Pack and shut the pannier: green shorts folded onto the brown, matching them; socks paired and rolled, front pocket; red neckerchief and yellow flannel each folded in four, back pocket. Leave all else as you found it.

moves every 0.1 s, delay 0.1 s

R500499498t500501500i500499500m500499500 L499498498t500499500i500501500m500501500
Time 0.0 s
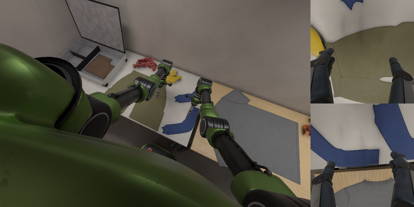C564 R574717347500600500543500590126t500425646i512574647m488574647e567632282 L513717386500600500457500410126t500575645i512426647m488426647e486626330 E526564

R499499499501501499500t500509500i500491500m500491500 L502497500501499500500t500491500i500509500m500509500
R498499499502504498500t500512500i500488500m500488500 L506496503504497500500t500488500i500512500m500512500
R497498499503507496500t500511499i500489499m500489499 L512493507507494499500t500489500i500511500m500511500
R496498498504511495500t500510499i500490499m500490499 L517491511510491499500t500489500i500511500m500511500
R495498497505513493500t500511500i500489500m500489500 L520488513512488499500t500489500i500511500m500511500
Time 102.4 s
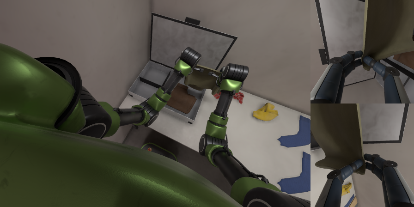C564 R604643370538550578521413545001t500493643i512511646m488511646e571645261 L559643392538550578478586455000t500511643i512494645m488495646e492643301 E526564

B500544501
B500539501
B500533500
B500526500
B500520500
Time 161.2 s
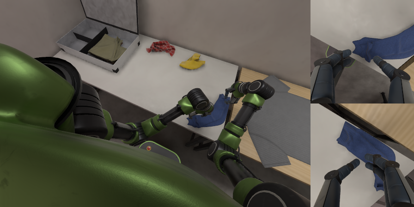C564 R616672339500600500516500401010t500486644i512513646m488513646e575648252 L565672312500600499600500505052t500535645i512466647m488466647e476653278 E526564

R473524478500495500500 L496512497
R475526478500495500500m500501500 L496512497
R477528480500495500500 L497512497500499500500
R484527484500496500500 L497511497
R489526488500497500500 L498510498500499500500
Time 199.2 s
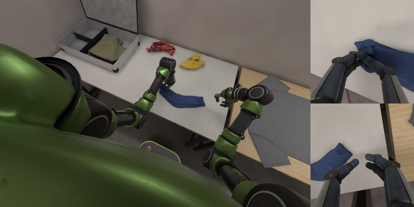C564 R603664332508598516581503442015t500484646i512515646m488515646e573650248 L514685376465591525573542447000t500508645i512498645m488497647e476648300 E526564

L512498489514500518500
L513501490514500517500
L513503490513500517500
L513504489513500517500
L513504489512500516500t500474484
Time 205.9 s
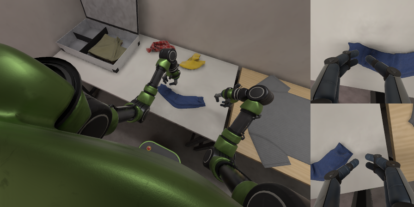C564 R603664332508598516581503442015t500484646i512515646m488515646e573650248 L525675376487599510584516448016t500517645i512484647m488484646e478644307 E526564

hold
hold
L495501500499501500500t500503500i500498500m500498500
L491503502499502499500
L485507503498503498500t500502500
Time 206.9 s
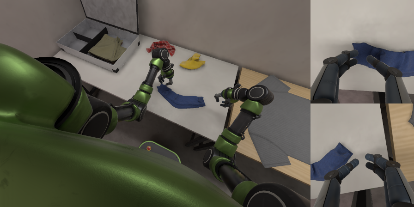C564 R603664332508598516581503442015t500484646i512515646m488515646e573650248 L516680378493600504581508443020t500519645i512482647m488482646e473645309 E526564

L490520501497503496500
L493519500498502496500
L495516500498502497500
L497513499
hold
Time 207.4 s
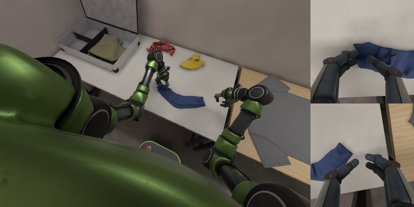C564 R603664332508598516581503442015t500484646i512515646m488515646e573650248 L513688379499600500579501439020t500519645i512482647m488482646e471645309 E526564

hold
hold
L499500499
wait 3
L500500499
L500501499
L500502499
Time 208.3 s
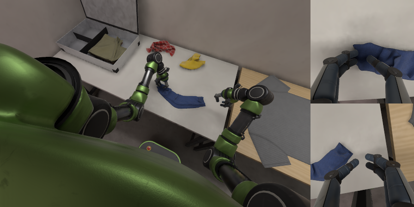C564 R603664332508598516581503442015t500484646i512515646m488515646e573650248 L513690379499600500579500439020t500519645i512482647m488482646e471645309 E526564

hold
L500502499
hold
L499502499
hold
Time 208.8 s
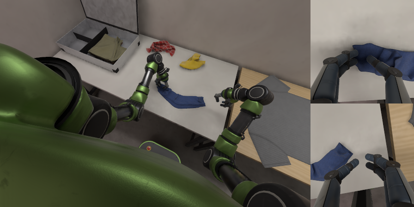C564 R603664332508598516581503442015t500484646i512515646m488515646e573650248 L513691379499600500579500439020t500519645i512482647m488482646e471645308 E526564

hold
hold
Lt500496500i500504500m500503500
L500500499i500505500m500504500
Lt500496500i500505500m500504500
L500501499t500496500i500505500m500504500
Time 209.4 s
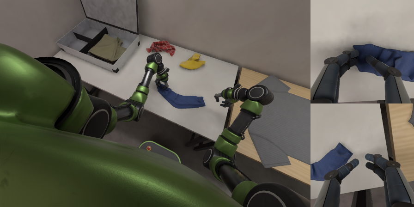C564 R603664332508598516581503442015t500484646i512515646m488515646e573650248 L513691379499600500579500439014t500516645i512486647m488484646e471645308 E526564

Lt500496500i500505500m500504500
Lt500496500i500505500m500504500
Lt500496500i500505500m500504500
Lt500496500i500505500m500504500
Lt500496500i500506500m500505500
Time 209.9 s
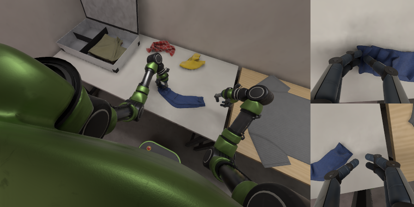C564 R603664332508598516581503442015t500484646i512515646m488515646e573650248 L513692379499600500579500439003t500511645i512492647m488489646e471645309 E526564

Lt500496500i500506499m500505500
Lt500495500i500506499m500505500
Lt500500499i500505499m500506500
Lt500500499i500502499m500507499
L499501500t500493497i500506497m500505497
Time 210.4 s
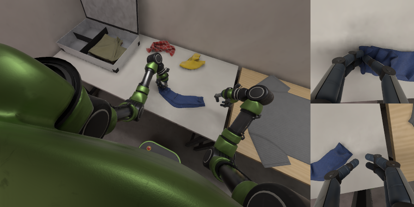C564 R603664332508598516581503442015t500484646i512515646m488515646e573650248 L513691379499600500579500439000t500509646i512495648m488493648e471645309 E526564

Lt500482492i500514493m500511493
Lt500473485i500521488m500518489
Lt500471482i500524486m500521488
Lt500472483i500523487
Lm500520489
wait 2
L500497498502500502500
L501494497504500505500
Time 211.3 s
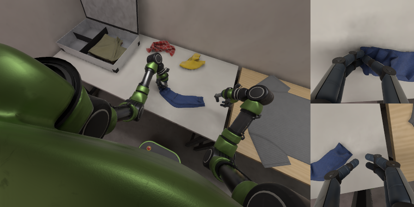C564 R603664332508598516581503442015t500484646i512515646m488515646e573650248 L513691379499600500579501439000t500508645i512496647m488497646e471645308 E526564

L503490496507500508500
L505488495510500511500
L506487493512499514500
L508487492513499516500
L510488491514500516500
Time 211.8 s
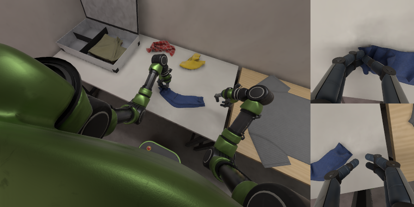C564 R603664332508598516581503442015t500484646i512515646m488515646e573650248 L514688377485598511578519440000t500508645i512496647m488497646e473647305 E526564

L511489490514500517500
L512491488514500517500
L514492488513500517500
L514495487513500517500
L514497488513500517500
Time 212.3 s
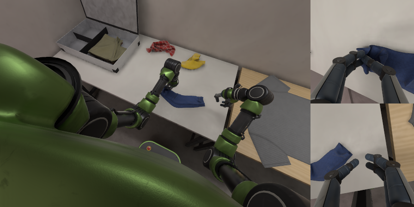C564 R603664332508598516581503442015t500484646i512515646m488515646e573650248 L519684374460587531569550447000t500507645i512498647m488497646e479648298 E526564

L514500487513500516500
L514502488512500515500
L514503487511500514500i500517490
L514504488511500513500
L514505488510500512500
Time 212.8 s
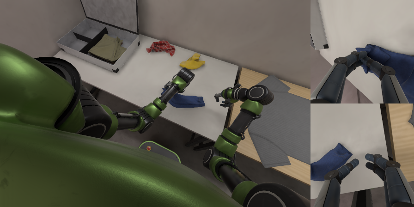C564 R603664332508598516581503442015t500484646i512515646m488515646e573650248 L524684370444571543557570457000t500505644i512502645m488497646e483648295 E526564

L513506488508500510500
L512506489505500507500
L510506491503500504500
L507506493
L504505494501500501500
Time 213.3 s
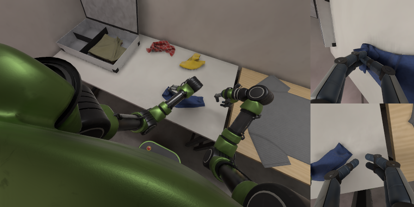C564 R603664332508598516581503442015t500484646i512515646m488515646e573650248 L529687366436560549548580464000t500505644i512502645m488497646e488647293 E526564

hold
hold
L500500499
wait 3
Lt500478487i500514492m500517491
Lt500491494i500502497m500506496
Lt500505500i500488501m500493500
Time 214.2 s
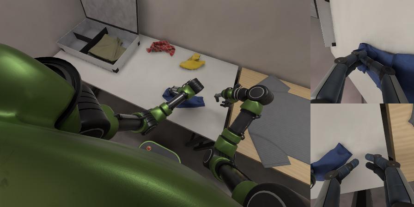C564 R603664332508598516581503442015t500484646i512515646m488515646e573650248 L530687365436559549547581464000t500505644i512502645m488496646e488647292 E526564

Lt500511502i500484502m500489501
Lt500513502i500487502m500489501
Lt500508502i500492501
Lt500502500m500498500
hold
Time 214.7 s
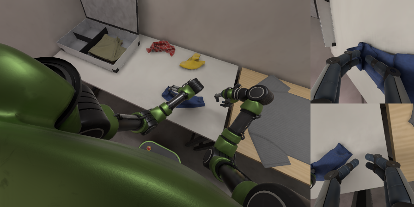C564 R603664332508598516581503442015t500484646i512515646m488515646e573650248 L530687365436559549547581464014t500517645i512486647m488485646e488647292 E526564

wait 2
L503499496t500506500i500494500m500495500
L507499493t500514500i500486500m500486500
L511498490t500517500i500483500m500483500
L513496489499500498500t500516500
L511491491496499494500t500515501
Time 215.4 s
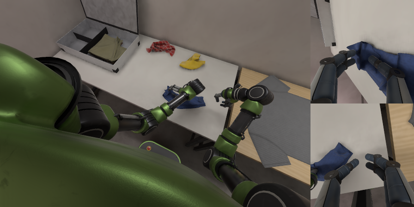C564 R603664332508598516581503442015t500484646i512515646m488515646e573650248 L533687363436559549547581464038t500526644i512471647m488471647e490646292 E526564

L509486494492499490500t500514501
L506480497489498487500t500512501
L504477500488498485500
L502478502489498484500t500502500
L500483503489498484500t500495500
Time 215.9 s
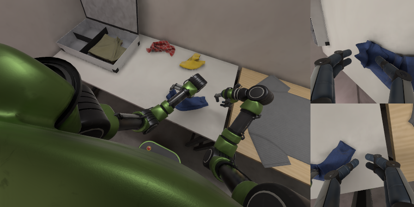C564 R603664332508598516581503442015t500484646i512515646m488515646e573650248 L536681361446574540560568456057t500541646i512467647m488467646e489646295 E526564

L497487505489498484500t500493500
L495490508489497484500
L493492511489497484500
L491493514489497484500
L489494516490498484500
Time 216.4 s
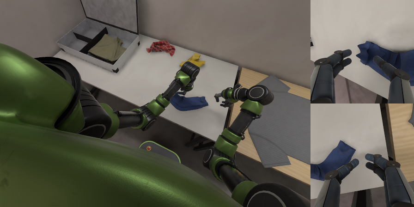C564 R603664332508598516581503442015t500484646i512515646m488515646e573650248 L536677363461588527573547450051t500535646i512467647m488467646e486646298 E526564

L487494518490498484500
L486496518491498485500
L486496518491498486500
L488498515493498489500
L490498512495498492500
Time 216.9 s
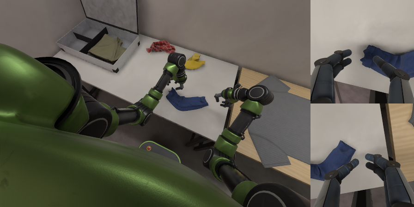C564 R603664332508598516581503442015t500484646i512515646m488515646e573650248 L532675370481597513582523448050t500535646i512467647m488467646e481645304 E526564

L494499506497499495500
hold
hold
hold
L500502496499501499500
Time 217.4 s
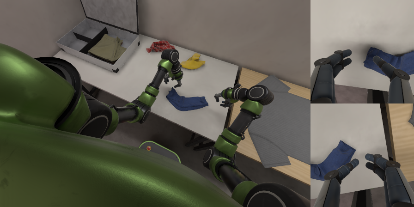C564 R603664332508598516581503442015t500484646i512515646m488515646e573650248 L530675373489599508584514448050t500535646i512467647m488467646e479645307 E526564

L500505493498502497500t500495499i500503499m500503499
L500508489496504495500t500498500i500502500m500502500
L500511486494505493500t500495499i500504500m500504500
L500514485493505492500t500500501i500500501m500500501
L500517485492505491500t500501500
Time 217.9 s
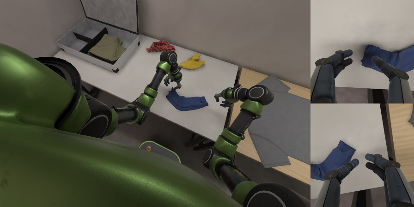C564 R603664332508598516581503442015t500484646i512515646m488515646e573650248 L530678369495600504583507444043t500531645i512470646m488470646e478646305 E526564

L500519486493504492500i500499500m500499500
L501520487494504493500t500501500
L501519489496503494500
L501519491497502496500
L500515494498501497500
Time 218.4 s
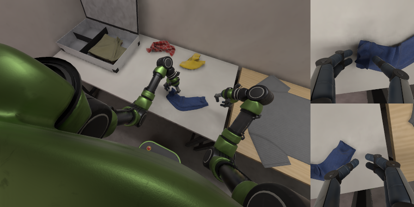C564 R603664332508598516581503442015t500484646i512515646m488515646e573650248 L531686364505600495579493440046t500532645i512469647m488469646e475647302 E526564

L500511496498500498500
hold
L500503498499500499500
hold
hold
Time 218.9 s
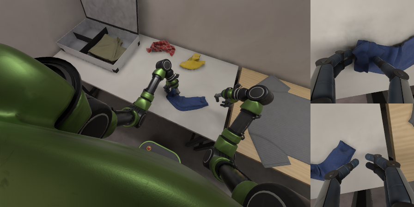C564 R603664332508598516581503442015t500484646i512515646m488515646e573650248 L531690363507599493579490439046t500532645i512469647m488469646e474648301 E526564

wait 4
L499500500
hold
L499501500
hold
L500500499
hold
hold
Lt500492500i500508500m500508500
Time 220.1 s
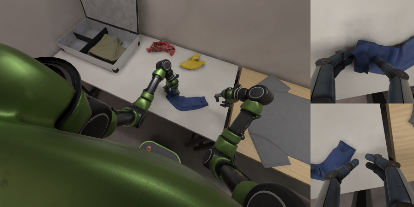C564 R603664332508598516581503442015t500484646i512515646m488515646e573650248 L531690363507599493579490439046t500532645i512469647m488469646e474648301 E526564

Lt500488500i500512500m500512500
Lt500488500i500512500m500512500
Lt500497500i500501500m500501500
Lt500496499i500504499m500503499
Lt500497500i500504500m500504500
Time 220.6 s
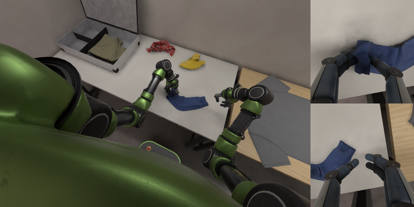C564 R603664332508598516581503442015t500484646i512515646m488515646e573650248 L531690363507599493579490439025t500521645i512479647m488479647e474648301 E526564

Lt500495500
Li500504500m500504500
Lt500497499m500502499
Lt500499500m500502500
Lt500497499i500502499
Lt500495499i500503499m500503500
Lt500501500i500500501m500501500
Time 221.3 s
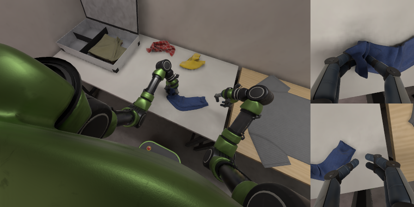C564 R603664332508598516581503442015t500484646i512515646m488515646e573650248 L531690363507599493579490439012t500515645i512485646m488485646e474648301 E526564

Lt500502501i500499501
Lm500499500
hold
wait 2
L500499499502500502500t500497500i500503500m500503500
L500499499504500504500t500497499i500503499m500502500
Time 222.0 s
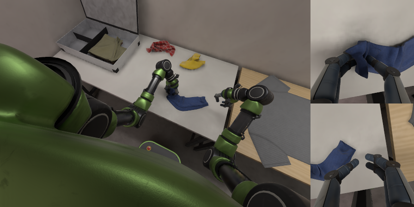C564 R603664332508598516581503442015t500484646i512515646m488515646e573650248 L531690363507599493579490439014t500516645i512485647m488485646e474648301 E526564

L501498498507500507500t500498500i500502500m500503500
L501497497509500510500t500497499i500503499
L502496497510500512500t500501500i500499500m500499500
L502496497511500514500t500500501i500501500m500501500
L503496497512500514500
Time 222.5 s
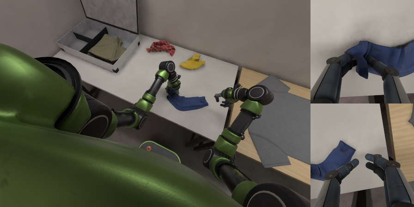C564 R603664332508598516581503442015t500484646i512515646m488515646e573650248 L531690362497600502579503439008t500513645i512488646m488487646e475648299 E526564

L503497497512500514500m500501500
L503497496512500514500
L503496496512500515500t500500499
L503496496512500515500
L503496496512500515500
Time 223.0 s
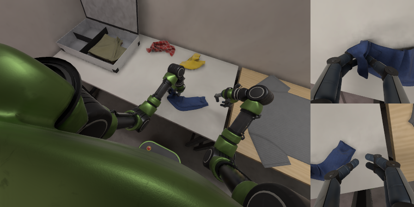C564 R603664332508598516581503442015t500484646i512515646m488515646e573650248 L532688362477596518576529442008t500513646i512488647m488488647e479649296 E526564

L504496496512500514500
L504496496512500514500
L504496495512500515500
L504497495512500515500
L505497495512500515500
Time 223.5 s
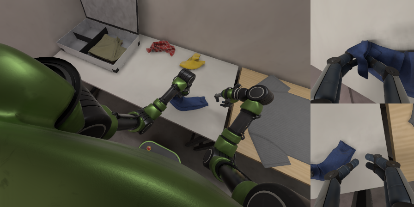C564 R603664332508598516581503442015t500484646i512515646m488515646e573650248 L533687361458584533567554449008t500513645i512488647m488488647e483648294 E526564

L506498495512500514500
L506499494511500514500
L506501493511500514500
L506502493511500514500
L506502494510500512500
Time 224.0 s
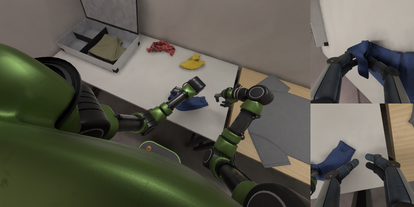C564 R603664332508598516581503442015t500484646i512515646m488515646e573650248 L535686359442567545554574459008t500513645i512488647m488488647e488647292 E526564

L506501495508500510500
L504501496506500507500
L502500497
hold
hold
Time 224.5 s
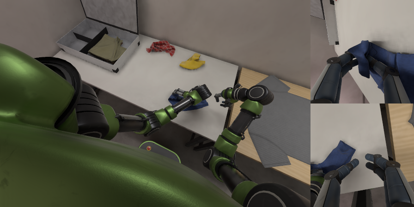C564 R603664332508598516581503442015t500484646i512515646m488515646e573650248 L537687358433553552542585468008t500513645i512488647m488488647e493645290 E526564

hold
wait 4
Lt500505500i500494500m500495500
Lt500508500i500492500m500492500
hold
Li500496500
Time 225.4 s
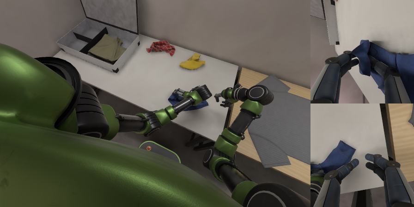C564 R603664332508598516581503442015t500484646i512515646m488515646e573650248 L538686358433553552542585468016t500518645i512484646m488484646e493645290 E526564

hold
hold
hold
hold
L502497497499500500500t500501501
L505494495499500499500
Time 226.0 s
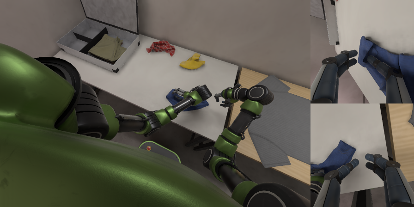C564 R603664332508598516581503442015t500484646i512515646m488515646e573650248 L538686358433553552542585468024t500521645i512480647m488480647e493645290 E526564

L508491493497500497500
L509488492496500495500
L508487493493500491500t500499499
L506487494490500487500
L504488496488500485500
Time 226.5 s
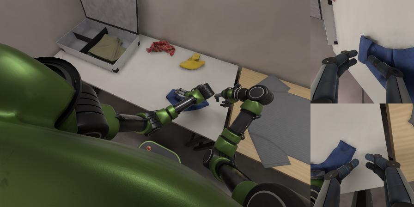C564 R603664332508598516581503442015t500484646i512515646m488515646e573650248 L541683355436559550546581464024t500522646i512480647m488480647e494645291 E526564

L502489497487500484500
L501490498487500484500
L500491499487500484500
L499493500488500484500
L497494501488500484500
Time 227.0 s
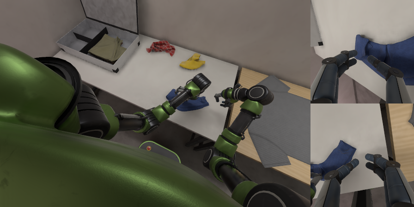C564 R603664332508598516581503442015t500484646i512515646m488515646e573650248 L543679354453581536564559450024t500521645i512480647m488480647e489646293 E526564

L496494502487499484500
L495494503487499484500
L494494505487500484500
L493495506487500484500
L492496507487500484500
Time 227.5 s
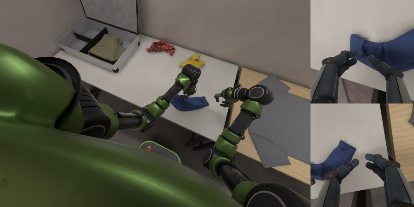C564 R603664332508598516581503442015t500484646i512515646m488515646e573650248 L542677355473594520575534442024t500521645i512480647m488480647e484647297 E526564

L491497507488500484500
L491497507489500485500
L491498507490500487500
L492498506492500489500
L493499504494500492500
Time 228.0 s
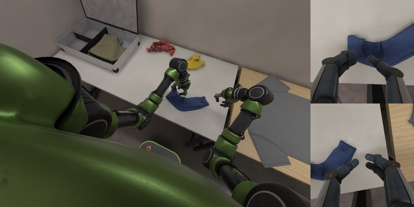C564 R603664332508598516581503442015t500484646i512515646m488515646e573650248 L539677357494600505579507439024t500521645i512480647m488480647e479647300 E526564

L496499502496500495500
hold
L499500500
hold
hold
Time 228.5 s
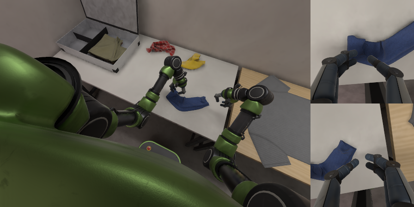C564 R603664332508598516581503442015t500484646i512515646m488515646e573650248 L538677358500600500579500439024t500521645i512480647m488480647e478647301 E526564

hold
L494500503498500498500t500503500i500497500m500497500
L489502508496500495500
L482505513493500491500
L478509516491499488500
L478514515490499486500
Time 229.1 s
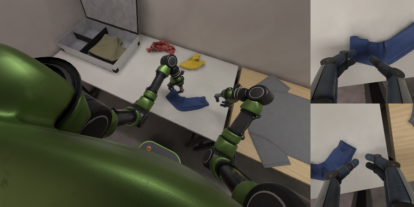C564 R603664332508598516581503442015t500484646i512515646m488515646e573650248 L535678361506600495579492439029t500524645i512478647m488477647e477647302 E526564

L482518512490500486500
L487522507492500489500
L492523503494500492500
L496521500496500495500
L498517499497500496500
